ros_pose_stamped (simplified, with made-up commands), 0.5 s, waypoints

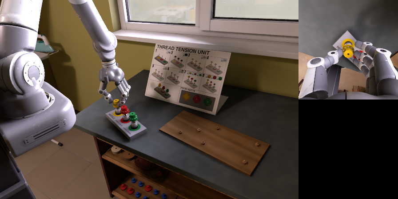R 438 149 865, 0 0 -100, 60 -80 1, 33, tips 0 -29 175, 30 27 178, 0 27 178, -30 27 178. Camera -31 -678 1406, 54 66 -51, 74 -67 -9
pose: {position: {x: 0.4376, y: 0.1486, z: 0.8646}, orientation: {x: 0.950, y: 0.314, z: 0.001, w: 0.002}}
gripper: {position: 0.0328}
thumb: {thumb_x: 0.0000, thumb_y: -0.0290, thumb_z: 0.1755}
index: {index_x: 0.0303, index_y: 0.0267, index_z: 0.1780}
middle: {middle_x: 0.0000, middle_y: 0.0271, middle_z: 0.1780}
ring: {ring_x: -0.0303, ring_y: 0.0267, ring_z: 0.1779}

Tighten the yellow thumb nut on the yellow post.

pose: {position: {x: 0.4377, y: 0.1483, z: 0.8643}, orientation: {x: 0.628, y: 0.778, z: 0.002, w: -0.001}}
gripper: {position: 0.0333}
thumb: {thumb_x: 0.0000, thumb_y: -0.0283, thumb_z: 0.1752}
index: {index_x: 0.0303, index_y: 0.0265, index_z: 0.1776}
middle: {middle_x: 0.0000, middle_y: 0.0284, middle_z: 0.1776}
ring: {ring_x: -0.0303, ring_y: 0.0262, ring_z: 0.1773}
